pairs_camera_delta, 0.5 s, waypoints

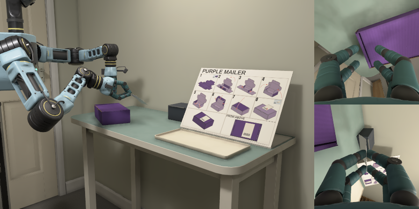R -141 -55 1318, 83 29 47, 33 -95 0, 0, tips 19 -6 130, 19 5 130, -19 6 130, -19 -5 130. L -246 -69 1516, 0 98 17, 5 17 -98, 30, tips 18 23 131, 19 -23 131, -19 -23 131, -19 23 131. Base. Camera 1126, 0 -98 -17

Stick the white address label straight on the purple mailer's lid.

R: position x=-118 y=+1 z=+70 rotation rx=+1.5 ry=+5.2 rz=-2.6 thumb thumb_x=+0 thumb_y=+12 thumb_z=-6 index index_x=+0 index_y=-21 index_z=-13 middle middle_x=+0 middle_y=-22 middle_z=-13 ring ring_x=+0 ring_y=+21 ring_z=-13 | L: position x=+0 y=+0 z=+0 grip=+1 thumb thumb_x=+1 thumb_y=+0 thumb_z=+0 index index_x=+0 index_y=+0 index_z=-1 middle middle_x=+0 middle_y=+0 middle_z=+0 ring ring_x=+0 ring_y=+0 ring_z=+0 | base forward=+0 left=+0 turn_left=+0.0
